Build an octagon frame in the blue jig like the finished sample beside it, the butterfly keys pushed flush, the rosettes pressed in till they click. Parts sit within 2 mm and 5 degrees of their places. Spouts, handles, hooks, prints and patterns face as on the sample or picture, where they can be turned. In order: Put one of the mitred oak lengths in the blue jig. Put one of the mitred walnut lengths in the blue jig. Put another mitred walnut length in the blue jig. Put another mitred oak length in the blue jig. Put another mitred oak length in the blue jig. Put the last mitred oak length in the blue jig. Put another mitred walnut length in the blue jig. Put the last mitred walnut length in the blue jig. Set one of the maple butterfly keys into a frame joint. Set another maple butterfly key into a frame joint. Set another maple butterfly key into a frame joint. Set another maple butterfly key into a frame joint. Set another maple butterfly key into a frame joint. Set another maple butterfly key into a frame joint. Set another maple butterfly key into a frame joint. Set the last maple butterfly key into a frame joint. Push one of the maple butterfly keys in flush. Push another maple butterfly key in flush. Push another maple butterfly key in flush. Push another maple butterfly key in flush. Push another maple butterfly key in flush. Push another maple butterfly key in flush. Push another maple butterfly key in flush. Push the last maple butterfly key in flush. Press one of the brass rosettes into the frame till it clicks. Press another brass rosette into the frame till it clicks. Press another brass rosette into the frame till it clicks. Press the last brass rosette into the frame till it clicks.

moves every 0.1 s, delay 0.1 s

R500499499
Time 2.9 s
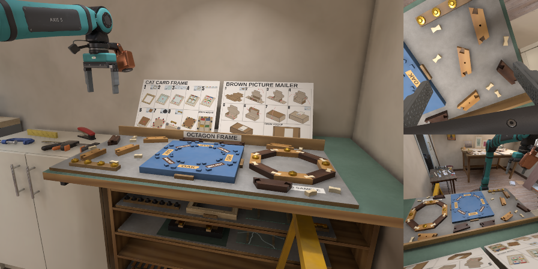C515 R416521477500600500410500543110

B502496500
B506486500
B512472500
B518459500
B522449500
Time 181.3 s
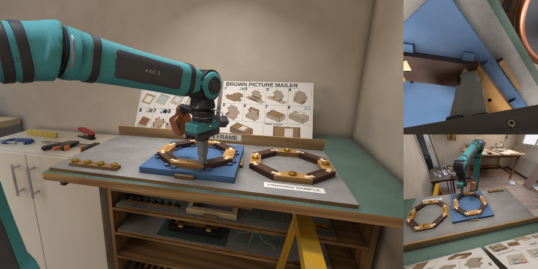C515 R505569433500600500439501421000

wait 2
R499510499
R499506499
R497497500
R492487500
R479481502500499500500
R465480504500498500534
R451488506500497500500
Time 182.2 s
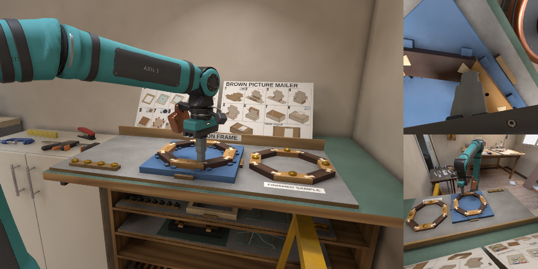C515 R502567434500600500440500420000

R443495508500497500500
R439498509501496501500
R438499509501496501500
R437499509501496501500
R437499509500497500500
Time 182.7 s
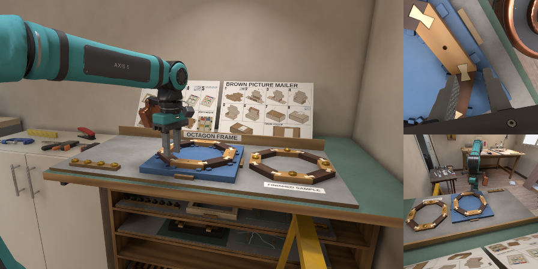C515 R478564437500600500444500417034

R437499509500497501500
R438499509500496501500
R438502509500496501500
R439505508501496501500
R446509507501497501500
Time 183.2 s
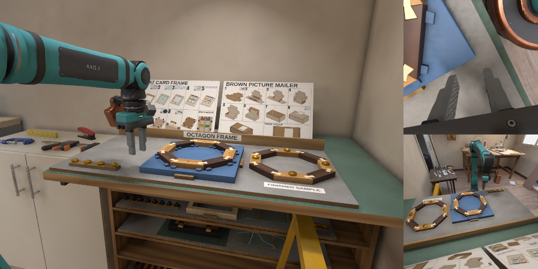C515 R451564441501600500448500414034

R456511506
R472510504500499501500
R485507502500499501500
hold
hold
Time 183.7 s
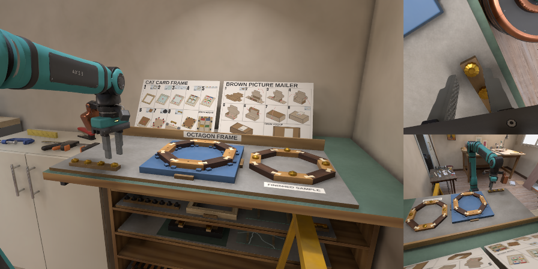C515 R434568443500600500451500413034

hold
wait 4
R500500499
hold
hold
hold
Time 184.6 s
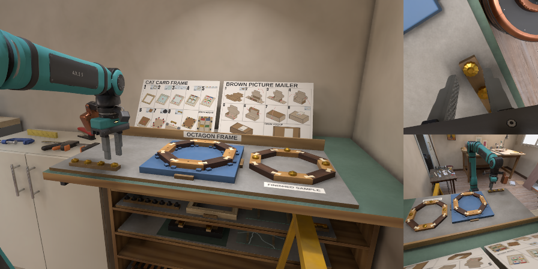C515 R433569443500600500451500413034

R500504499
R500509499
R500514499
R500515499
R500513499
R500509499
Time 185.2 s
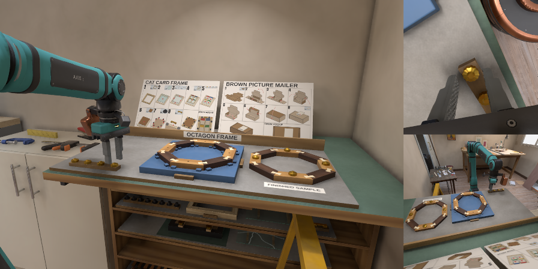C515 R434573443500600500451500413034

hold
hold
hold
R499499499500500500466
hold
hold
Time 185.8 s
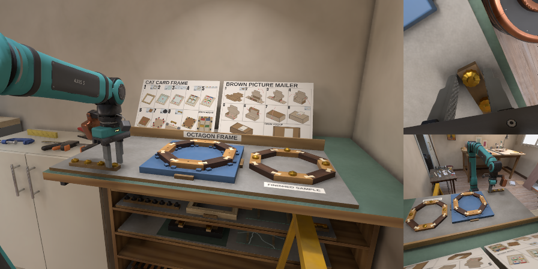C515 R434576443500600500451500413034

hold
R500498499
R500497499
R500493499
R500490499
R500487499
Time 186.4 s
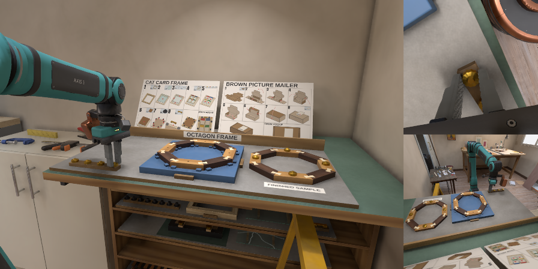C515 R434575443500600500451500413022

R500487499
R504482499
R511475498
R525470496
R542472494
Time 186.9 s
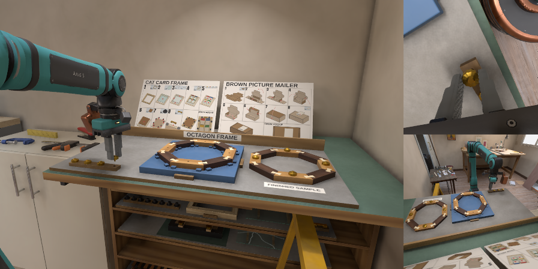C515 R435568443500600500452500412022

R556481492
R564490491
R567496490
R567499489
R567500489
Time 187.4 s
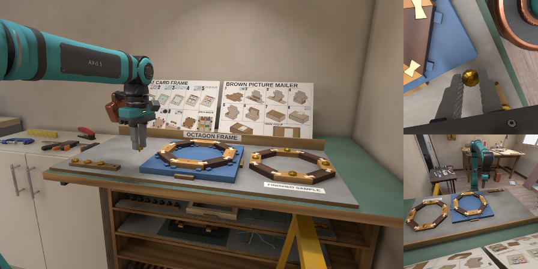C515 R458560440499600500451500413022

R567502490
R564505491
R557510491
R543511493
R526510495
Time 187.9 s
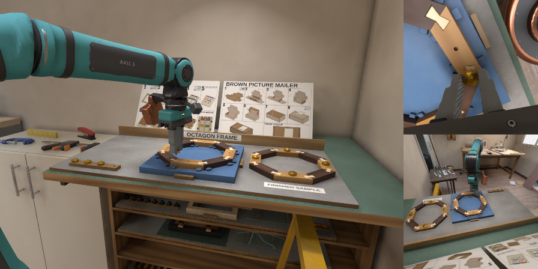C515 R487562437499600500451500413022

R511506498
R503502499
hold
hold
R499501500
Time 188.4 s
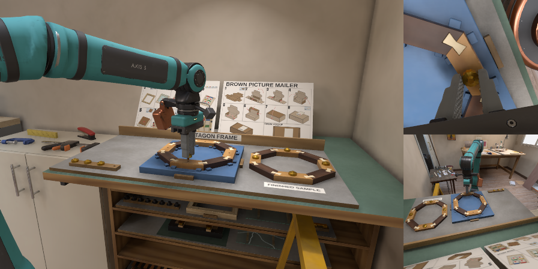C515 R494565436500600500451500413022

R499503500501500500500
R499504499
R500503499
R500504499
R500505499
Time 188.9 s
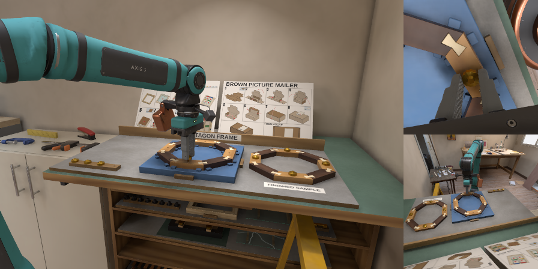C515 R494566436500600501451500413022

R499505499
R499504499
hold
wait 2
R499503499
R499505499
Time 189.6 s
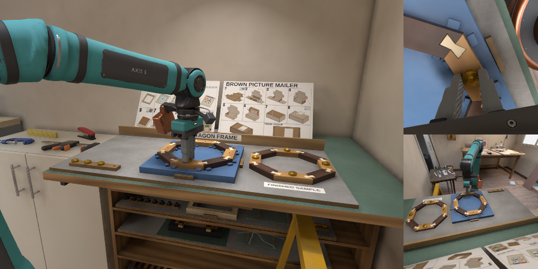C515 R494568436500600501451500413022

R499507499
R499507500
R499508500
hold
hold
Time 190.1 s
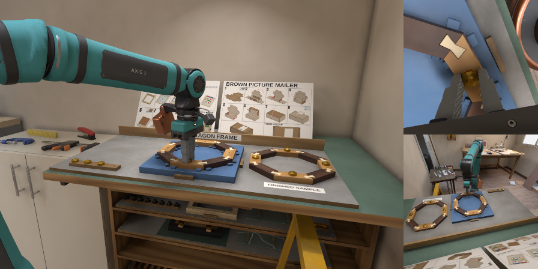C515 R494569436500600501452501413022

hold
R500502499
R500499499
hold
R499499499500500500510
R499499499500500500509
hold
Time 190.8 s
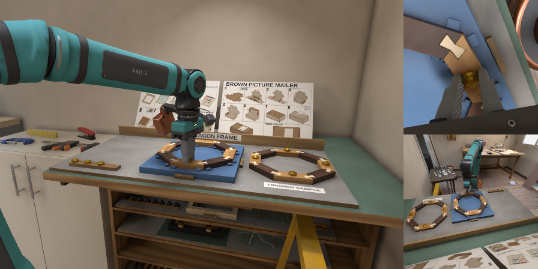C515 R494569436500600501452500413025

hold
R500498499
R500495499
R499491499
R496484500
R491480501500500500503
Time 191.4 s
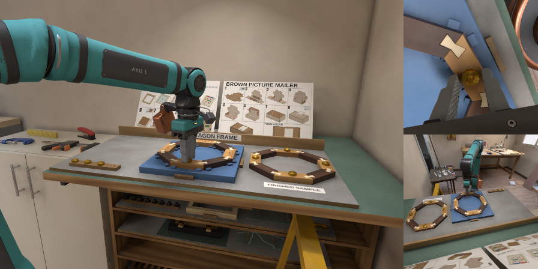C515 R494568436500600501452500413031

R479481503
R465487505
R451493507
R443497508
R438498508
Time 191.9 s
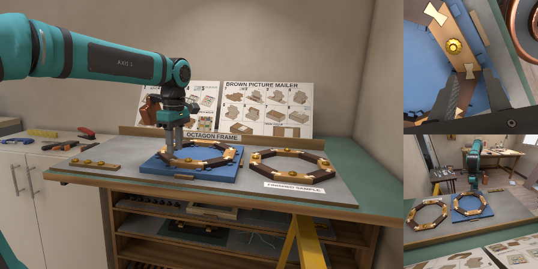C515 R481562438500600500452500413034

R437499508
R437499509
R437500509
R437500509
R436501509
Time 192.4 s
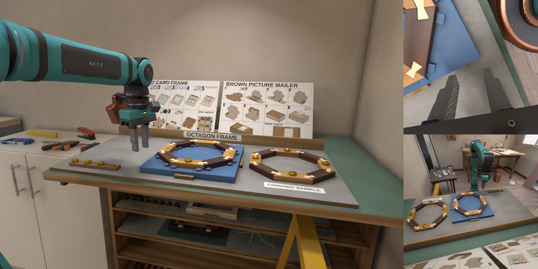C515 R453562442500600500452500413034

R437505509
R438510509500500501500
R446515508
R455517507
R471514504
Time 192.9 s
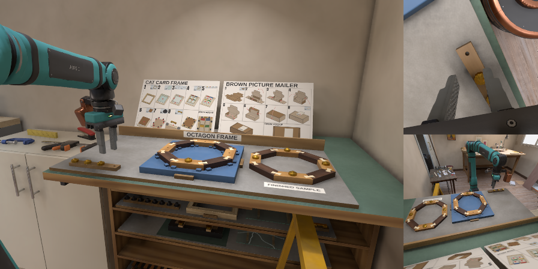C515 R427566445501600500452500413034

R484508502
R494503500
hold
hold
hold
R500505498
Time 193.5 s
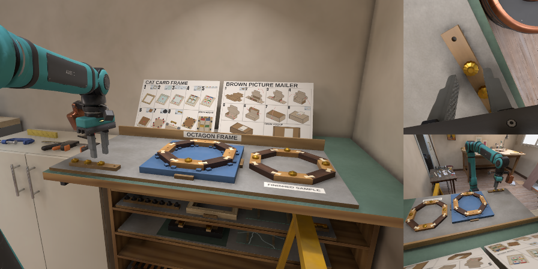C515 R421569446500600500451500413034

R500510498
R500514498
R500514499
R500512500
R500509499
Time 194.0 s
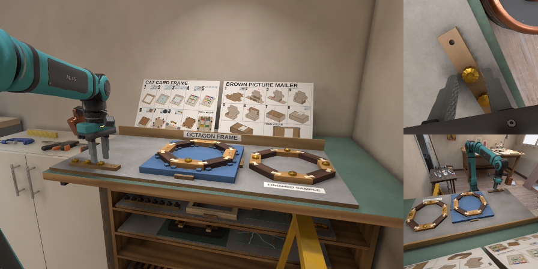C515 R421574446500600500451500413034

R500505499
R500501499
hold
R500499500500501500466
hold
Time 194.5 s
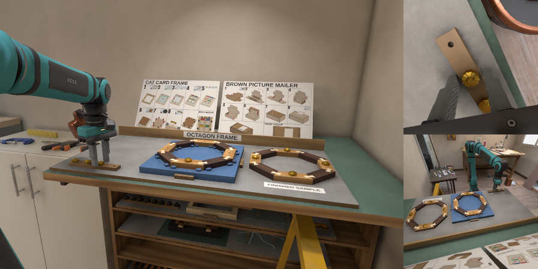C515 R421576446500600500451500413034

hold
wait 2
R500497499
R500495499
R500491499
R499489499
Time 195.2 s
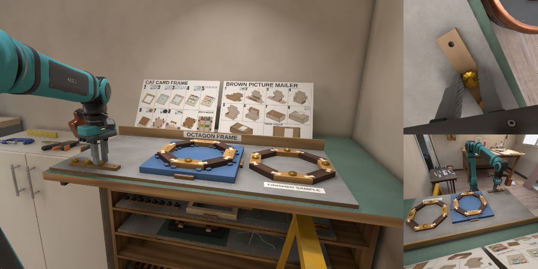C515 R421575446500600500451500413022

R499487499
R501486499
R506480501
R514473505
R529471512
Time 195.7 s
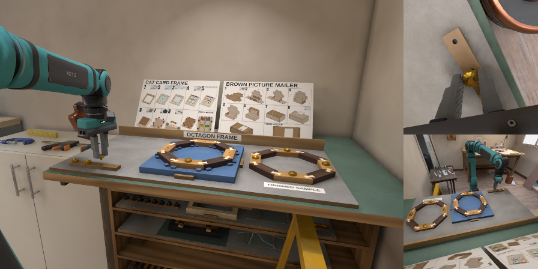C515 R422568446499600500451500413022

R542475519
R553484523
R558492525500499499500
R560497525
R561500526
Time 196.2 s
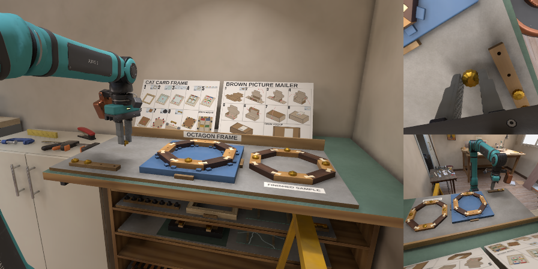C515 R442560456499600500451499413022

R560502526
R559504525
R553508522
R544511518
R529510512
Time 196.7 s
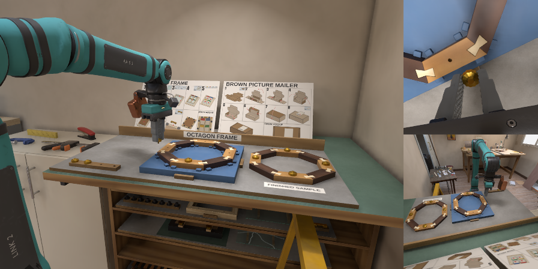C515 R468562467499600500451499413022

R515507506
hold
hold
hold
R500502500
R500504500
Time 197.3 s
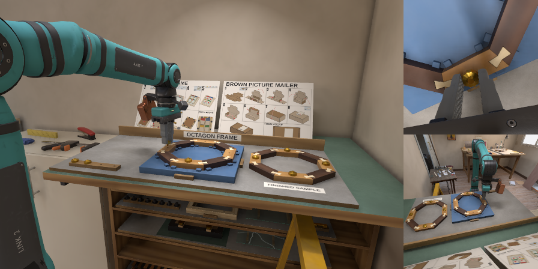C515 R473565470500600500452500413022

R500505499
R500504499
R499503499
R499504499
R499504499
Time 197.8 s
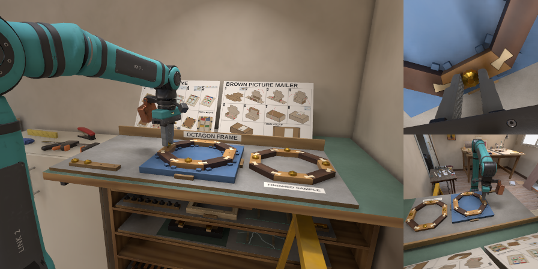C515 R473567470500600500451500413022

R500504499
R500502499
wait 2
R500503499
R500505499
R500506499
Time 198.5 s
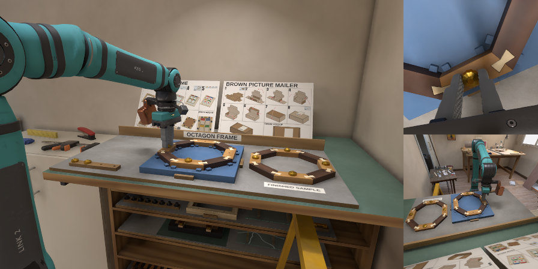C515 R473569470500600500452500413022

R500508499
hold
hold
hold
R499502499
R499499499500501500510
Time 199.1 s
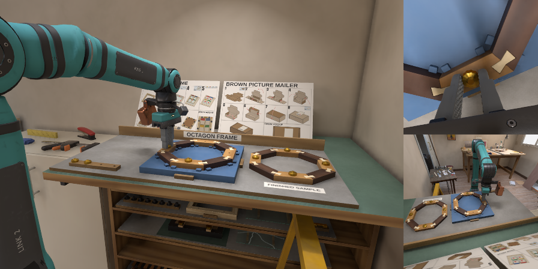C515 R473569470500600500452500412022

R499499499500501500509
R500498499
R500498499
hold
R499495499
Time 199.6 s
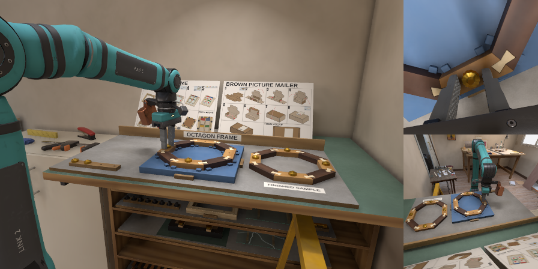C515 R473569470500600500451500413031

R499491499
R496483499
R490479497500500500503
R476481494
R461487490
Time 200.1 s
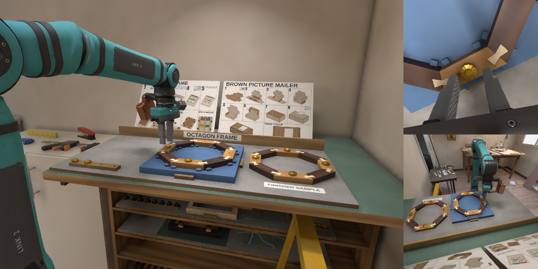C515 R471564470500600500451500413034

R447494488
R439497486
R436499486
R435499485
R435499486
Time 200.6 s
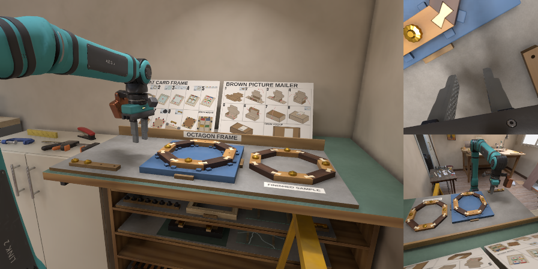C515 R447562464500600500451500413034

R435499485
R435499485
R435500485500499501500
R435505485
R437509486
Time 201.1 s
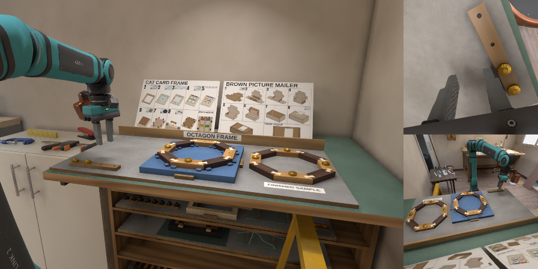C515 R419562457501600500451501413034

R443514487
R452516489
R468514492
R483509495
R494504498
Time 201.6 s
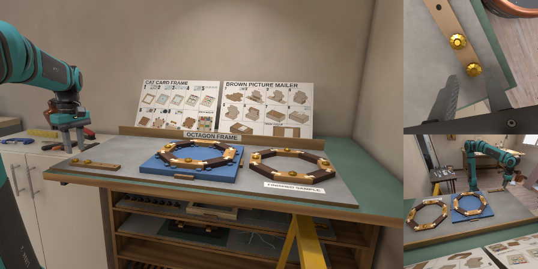C515 R398568452501600500452500412034

hold
hold
hold
R500504499
R501510499
R501515499
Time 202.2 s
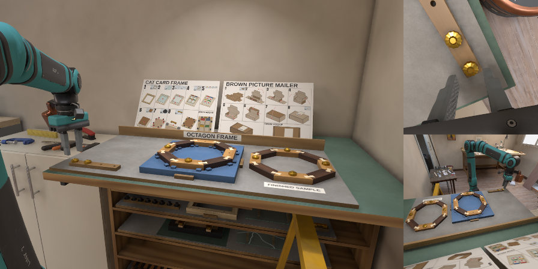C515 R397569452500600500452500413034

R500515498
R500512498
R500508499
R500504499
hold
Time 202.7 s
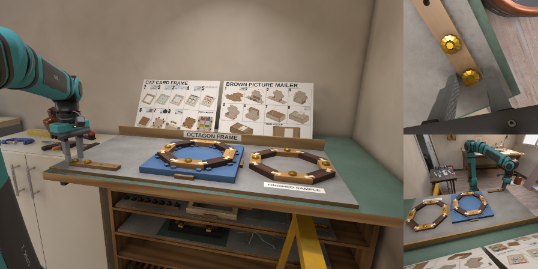C515 R397575452500600500452500413034

hold
R500499499500500500466
hold
hold
hold
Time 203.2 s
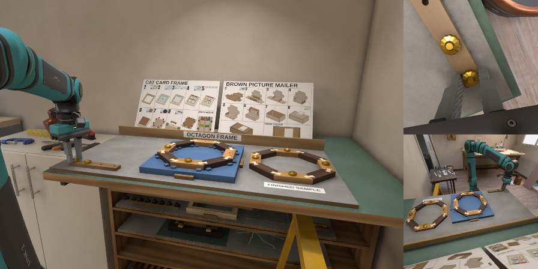C515 R397576452500600500452500413022

hold
R500497499
R500495499
R500491499
R500489499
R500487499
R501486500
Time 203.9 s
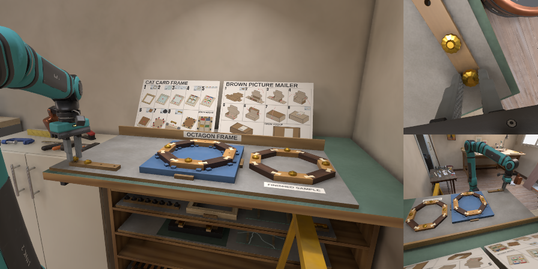C515 R397574452500600500452500413022

R507479501
R515471504
R531467509
R545470514
R556480518
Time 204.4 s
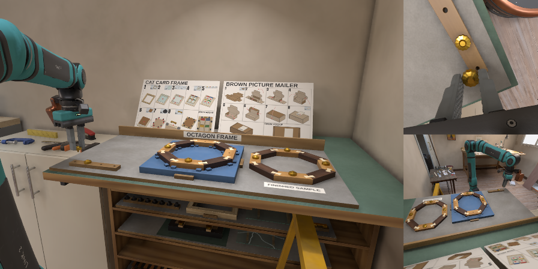C515 R402564454499600500452500413022

R561489519
R563496519
R564499520
R563500519
R563500520
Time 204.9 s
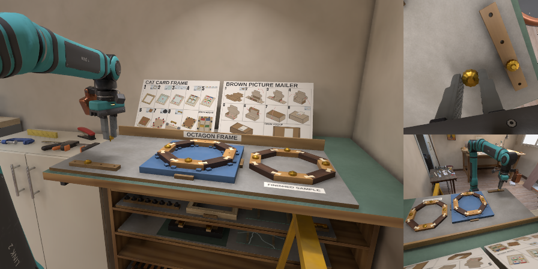C515 R428558463499600500452499413022

R563499520
R564500520
R564500520
R564500520
R563499520
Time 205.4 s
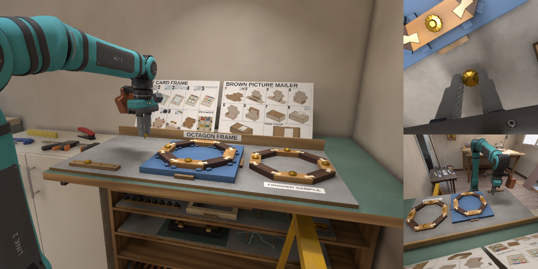C515 R455559472499600500452499413022

R563500520
R563500519
R563501520
R563503520
R562508520
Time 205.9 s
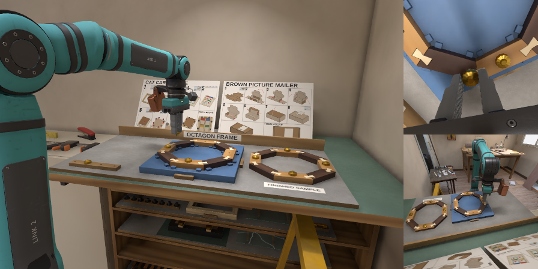C515 R483559482499600500452499413022

R556513517
R546515514
R529513509
R515508505
hold
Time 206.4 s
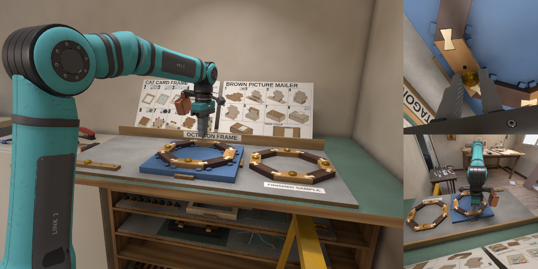C515 R506564490499600500451499413022

hold
hold
R499501499
R499503499501500500500
R499504499
R499503499
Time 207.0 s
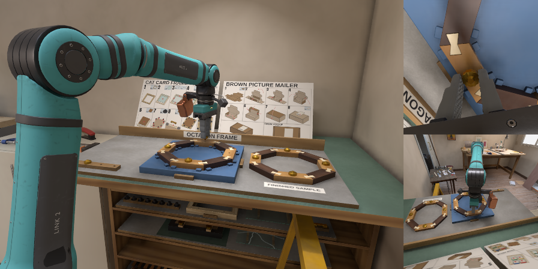C515 R507566491500600500452500413022

R499503500
R499504500
R500505500
R500504499
R500502499
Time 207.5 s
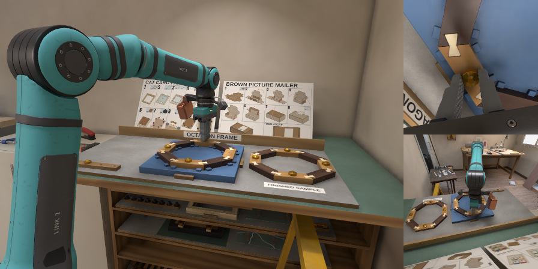C515 R507568491500600501452500413022

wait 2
R499503499
R499505499
R499507499
R499508499
hold
